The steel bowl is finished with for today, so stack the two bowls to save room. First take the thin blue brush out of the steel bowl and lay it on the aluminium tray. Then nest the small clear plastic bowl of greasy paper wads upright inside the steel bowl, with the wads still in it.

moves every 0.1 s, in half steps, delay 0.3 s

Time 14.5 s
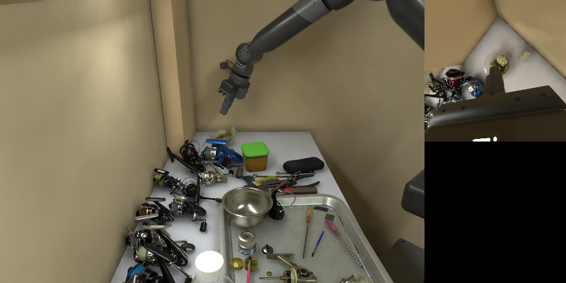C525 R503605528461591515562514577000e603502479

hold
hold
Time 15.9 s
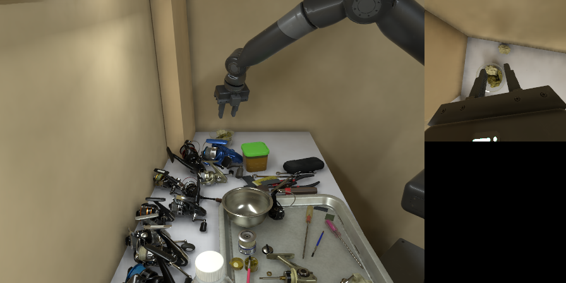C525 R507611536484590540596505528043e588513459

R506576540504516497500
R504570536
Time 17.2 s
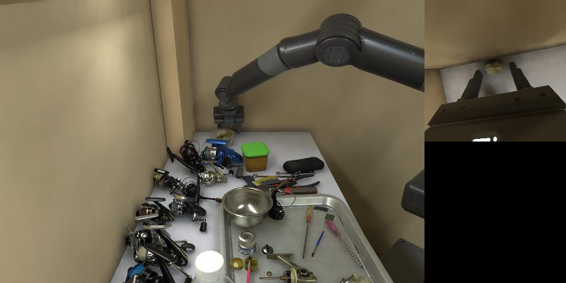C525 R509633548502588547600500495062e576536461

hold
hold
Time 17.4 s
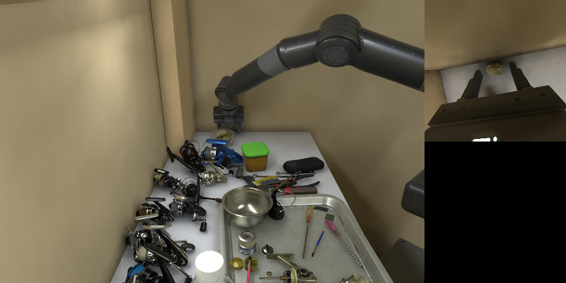C525 R509633549502588547600500495062e575537462

hold
R500498500500500500460
R500500500500500500460
R500500500500500500460
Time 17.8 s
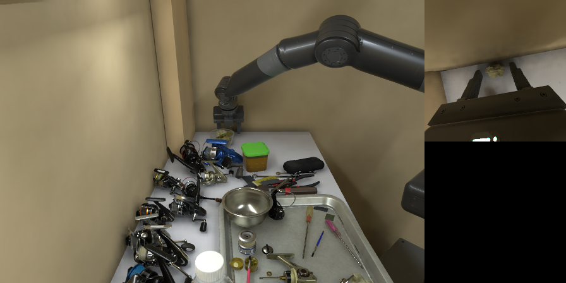C525 R509633550502588547600500495062e575537463

hold
R500498500500500500460
R500498500500500500460
R500498500500500500461
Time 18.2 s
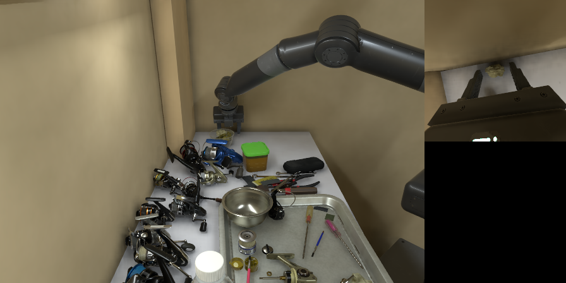C525 R509634550502588547600500495057e575537463

hold
hold
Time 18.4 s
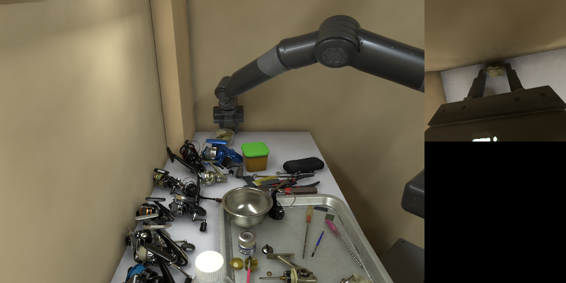C525 R509633550502588547600500495039e575537463

hold
hold
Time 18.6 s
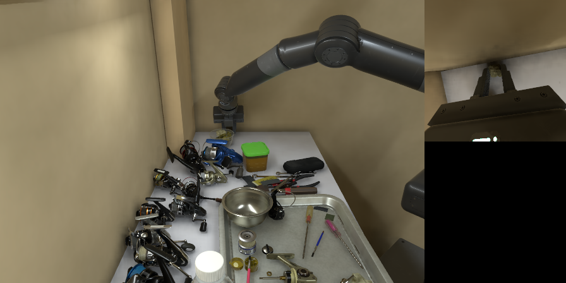C525 R509633550502588547600500495026e575537463

hold
R501490498
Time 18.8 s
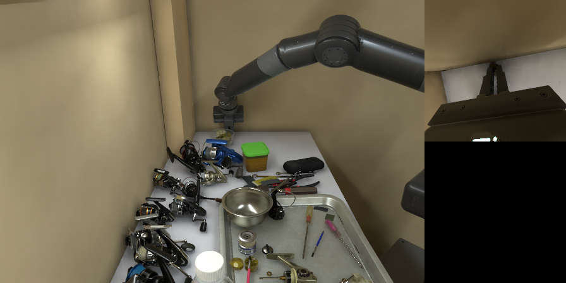C525 R509633550502588547600500495009e575537463

R500466491497498501500
R498440483497496501500
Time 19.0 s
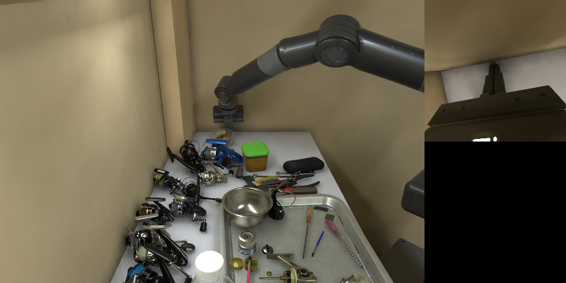C525 R509633550502588547600500495000e575537462

R494426477497494501500
R486434463496490500500
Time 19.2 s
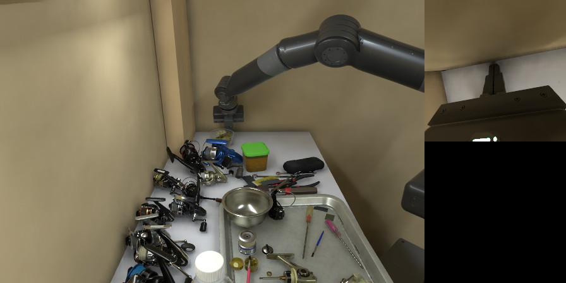C525 R509633550503588547600500495000e576537462

R475452446494484499500
R464476431492478498500
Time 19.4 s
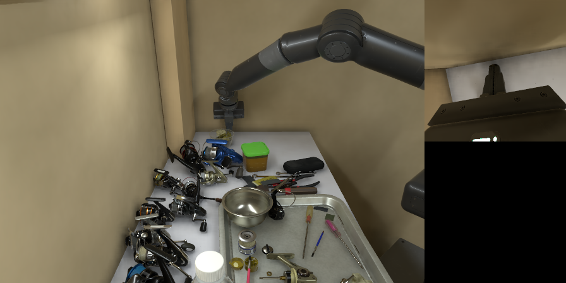C525 R509627548501589546600500496000e577533462

R458496426489476499500
R461512434489478499500
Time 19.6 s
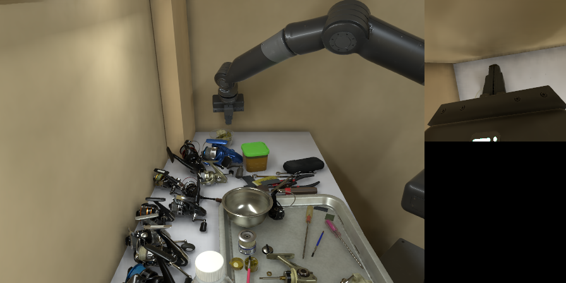C525 R508620545500589545600500500000e579528460

R468530445491484500500
R481530463496490500500
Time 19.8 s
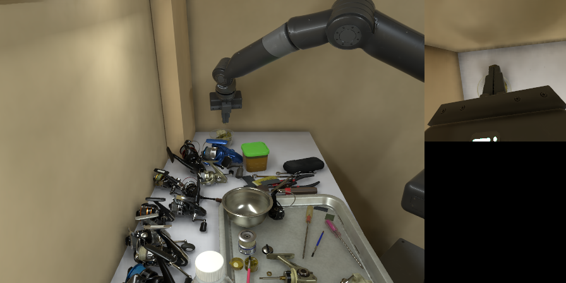C525 R506618540498590544600500505000e581525458

R492520482
R497506494
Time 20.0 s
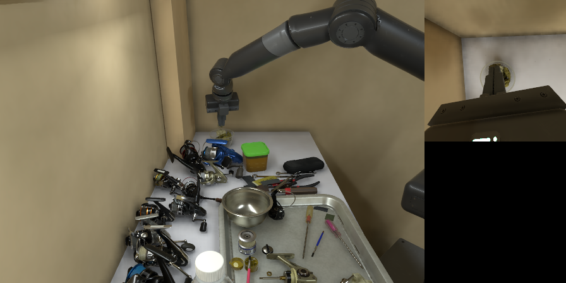C525 R500618531494592539599500515000e581524457

R498502499
hold
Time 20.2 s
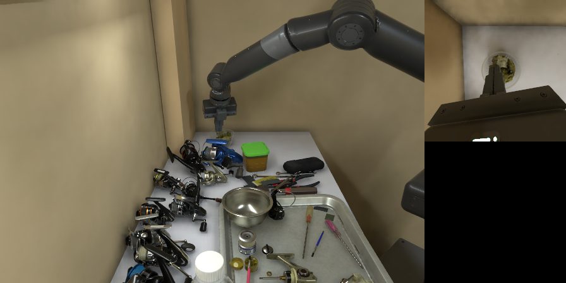C525 R498622527493592537598500519000e580526457

hold
hold
